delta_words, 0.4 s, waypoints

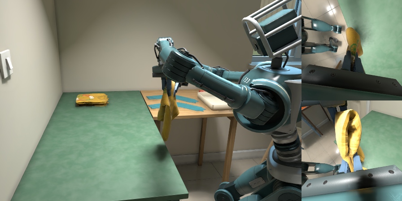R 107 353 1131, -33 60 -73, -91 1 42, 10. L 81 327 1050, 9 99 -11, -90 13 41, 7. Base. Camera 616, 1 33 95, 100 -3 0

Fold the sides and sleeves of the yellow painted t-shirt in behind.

R right 3 down 4 away 4 tipnear 10 cw 8 tipleft 5 close 3 L left 1 up 11 away 16 tipnear 6 cw 9 tipleft 11 close 2 B500500500
